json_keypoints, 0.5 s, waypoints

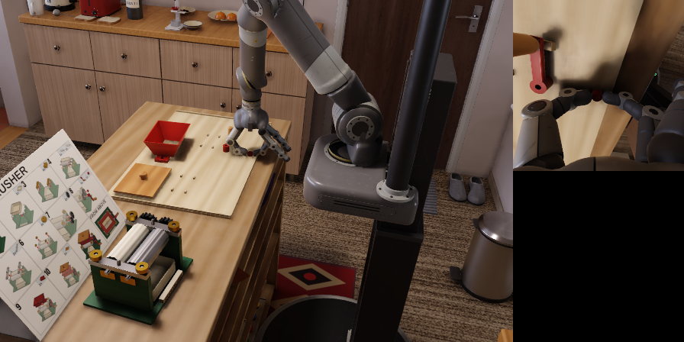R 392 -207 12, -2 -1 -100, -98 -20 2, 16, tips 0 -23 158, 30 124 157, 0 16 160, -30 120 161. Base. Camera 37 1229 877, 19 -82 -53, -97 -25 4
{"arm": {"points": [394.7, -206.3, 131.7, 409.9, -203.6, 11.3, 375.0, -210.9, 12.0], "thumb": [0.0, -22.8, 157.7], "index": [30.3, 124.1, 157.0], "middle": [0.0, 16.2, 160.3], "ring": [-30.3, 119.9, 161.2]}, "base": [0.0, 0.0, 0.000]}

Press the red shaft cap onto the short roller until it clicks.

{"arm": {"points": [394.5, -206.3, 130.8, 401.6, -205.3, 10.6, 382.0, -209.4, 11.1], "thumb": [0.0, -17.3, 155.5], "index": [30.3, 114.7, 164.4], "middle": [0.0, 7.8, 156.3], "ring": [-30.3, 112.3, 166.7]}}
